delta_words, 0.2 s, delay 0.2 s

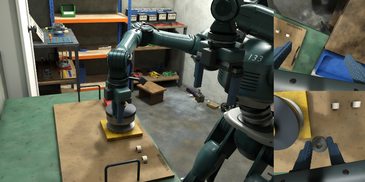R -50 464 814, 0 100 1, 47 1 -88, 31. L 206 274 628, 0 100 -1, 48 0 -88, 110. Base. Camera 599, 1 41 91, 100 -4 0

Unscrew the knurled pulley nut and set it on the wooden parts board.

R left 2 down 82 near 39 cw 14 close 31 L right 0 B500500500
